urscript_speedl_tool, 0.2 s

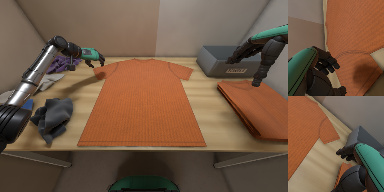R 304 166 260, 0 100 0, 0 0 100, 96, tips 15 -12 123, 21 106 124, 4 106 125, -13 107 122, -28 104 102. L -301 324 561, -18 85 50, -92 3 -38, 40, tips 15 -19 124, 21 -74 125, 4 -74 125, -12 -75 122, -27 -77 109. Base. Head 0 34. Camera 402, 0 74 67, 100 0 0

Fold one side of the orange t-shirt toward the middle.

speedl(in_tool([0.000, 0.000, 0.000, 0.00, 0.00, 0.00]), a=5) # right
rq_move(0) # right
set_thumb([0.000, 0.000, 0.000]) # right
set_index([0.000, 0.000, 0.000]) # right
set_middle([0.000, 0.000, 0.000]) # right
set_ring([0.000, 0.000, 0.000]) # right
set_little([0.000, 0.000, 0.000]) # right
speedl(in_tool([-0.031, 0.033, 0.068, 0.09, -0.12, 0.30]), a=5) # left
rq_move(149) # left
set_thumb([0.000, 0.000, 0.000]) # left
set_index([0.000, 0.000, 0.000]) # left
set_middle([0.000, 0.000, 0.000]) # left
set_ring([0.000, 0.000, 0.000]) # left
set_little([0.000, 0.000, 0.000]) # left
set_base([0.000, 0.000, 0.00])
set_head([0.00, 0.00])
